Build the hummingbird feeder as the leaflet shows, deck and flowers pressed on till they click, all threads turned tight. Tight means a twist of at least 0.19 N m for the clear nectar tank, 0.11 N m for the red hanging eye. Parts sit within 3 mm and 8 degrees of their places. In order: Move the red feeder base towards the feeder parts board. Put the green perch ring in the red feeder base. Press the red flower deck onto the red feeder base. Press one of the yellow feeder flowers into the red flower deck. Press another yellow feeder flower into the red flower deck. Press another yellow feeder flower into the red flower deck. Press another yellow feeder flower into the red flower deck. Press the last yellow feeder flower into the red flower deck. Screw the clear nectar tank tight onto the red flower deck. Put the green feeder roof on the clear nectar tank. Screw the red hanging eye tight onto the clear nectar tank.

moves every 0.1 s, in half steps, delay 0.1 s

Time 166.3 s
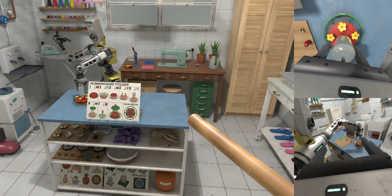C525 R287612852572507431431494428110e273673906 L358697709500600500405500531070e414620749

L500500500500396500500
L500500500500398500500
L500500500500402500500
L500500500500418500500e492492502
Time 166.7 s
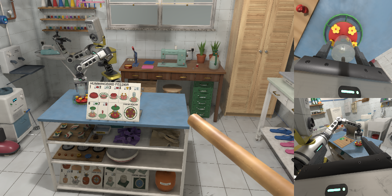C525 R287612852572507430431494428110e273673906 L358697709500600500411500455070e412617749

L500500500500438500500
L500500500502462501500
L500500500502480501500
hold
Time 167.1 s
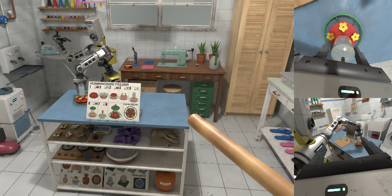C525 R287612852572507431431494428110e273674906 L357697709500600500443500418070e410615750

hold
L500500500500500500460
L500500500500500500460
L500500500500500500460
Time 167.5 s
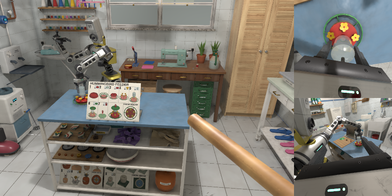C525 R287612852572507431431494428110e273674906 L358697709500600500446500416057e410615750

L500500500500500500490
L500500500500500500490
L500504500500500500490
L500508500
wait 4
L500508500500544500500
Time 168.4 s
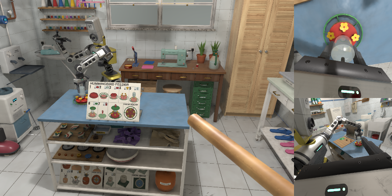C525 R287612852572507430431494428110e273674906 L358697709500600500446500416056e410615750

L500508500500588500500
L500508500500604500500
L502508501498604499500
L502508501498604499500
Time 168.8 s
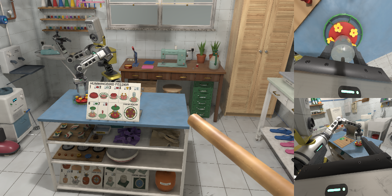C525 R287612852572507430431494428110e273674906 L357697709500600500411500454056e411617749

L502508501500606500500e513522493
L503508499500606500500
L503508499500604500500
L503508499497604501500
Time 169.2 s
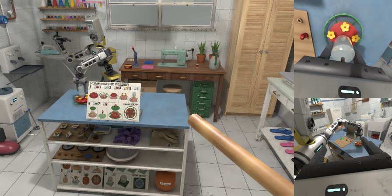C525 R287612852572507430431494428110e273673906 L357697709500600500405500531056e413621748

L503508499499606502500
L503508499500606500500
L503508499500606500500
L503508499499606502500e511518497
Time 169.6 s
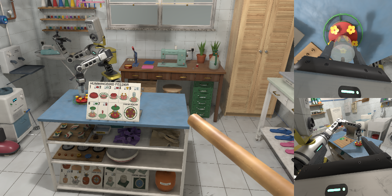C525 R287612852572507430431494428110e273674906 L357698709500600500455500589056e414622748

L503508499499604502500e511518497
L503508499499604502500e508512498
L503508499499604502500e508512498
L503508499500606500500e506516497
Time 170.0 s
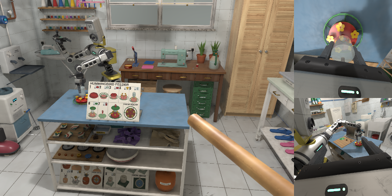C525 R287612852572507431431494428110e273673906 L357698709500600500532500595056e416625748

L502508496500606500500e505512498
L504508497502604501500
L503508499502604501500
L503508499502606501500
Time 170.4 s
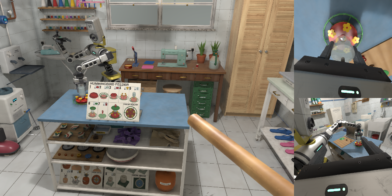C525 R287612852572507430431494428110e273674906 L357698709500600500590500544056e416626747

L503508499502606501500
L503508499502604501500
L500508500500602500500
L500508500500584500500e504514497
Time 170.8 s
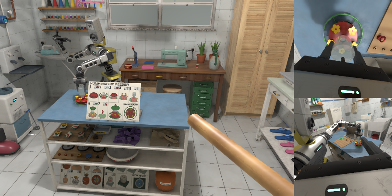C525 R287612852572507430431494428110e273674906 L357698709500600500594500467056e417627747

L501508498502562501500e505514498
L503504499502534501500e501506498
L502500501500512500514
hold
